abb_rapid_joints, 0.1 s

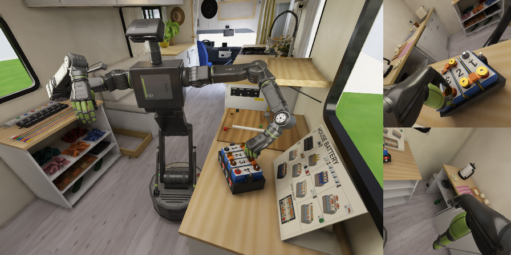R joints 86 63 -46 129 -92 95 -139, 381 -210 382, 0 -1 -100, 92 39 0, 96, tips 15 -12 123, 21 106 124, 4 106 125, -13 107 122, -28 104 102. L joints -53 105 24 74 148 -69 -104, 389 486 136, -1 0 -100, -22 98 0, 9, tips 15 -30 124, 15 -64 125, 6 -45 62, -10 -42 56, -22 -41 51. Torso joints 458. Base. Camera 1005 282 726, -82 -10 -56, -7 100 -7
T_ROB_R: MoveAbsJ [85.8,62.6,-46.4,129.1,-91.7,95.1,-139.1], vmax, fine, tool0;
T_ROB_R: g_MoveTo 96.0;
T_ROB_R: Set_thumb [15.0,-12.1,123.1];
T_ROB_R: Set_index [21.1,105.7,124.2];
T_ROB_R: Set_middle [4.0,106.3,125.3];
T_ROB_R: Set_ring [-12.5,106.7,121.6];
T_ROB_R: Set_little [-28.1,104.4,102.2];
T_ROB_L: MoveAbsJ [-53.3,104.5,24.4,74.5,148.0,-68.5,-104.2], vmax, fine, tool0;
T_ROB_L: g_MoveTo 9.2;
T_ROB_L: Set_thumb [14.8,-30.2,124.0];
T_ROB_L: Set_index [15.1,-63.6,125.3];
T_ROB_L: Set_middle [6.3,-45.2,62.2];
T_ROB_L: Set_ring [-9.9,-42.5,55.9];
T_ROB_L: Set_little [-21.7,-41.4,51.0];
Set_torso [457.6];
Set_base [0.0,0.0,0.0];

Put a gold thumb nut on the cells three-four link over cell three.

T_ROB_R: Set_thumb [14.9,-12.0,123.1];
T_ROB_L: MoveAbsJ [-53.1,104.4,24.3,74.6,147.8,-68.5,-104.1], vmax, fine, tool0;
T_ROB_L: g_MoveTo 0.0;
T_ROB_L: Set_thumb [15.3,-33.7,123.0];
T_ROB_L: Set_index [16.1,-60.0,124.3];
T_ROB_L: Set_middle [6.3,-45.2,63.7];
T_ROB_L: Set_ring [-9.9,-42.0,57.4];
T_ROB_L: Set_little [-20.9,-40.5,51.8];
Set_base [-0.1,0.0,0.0];
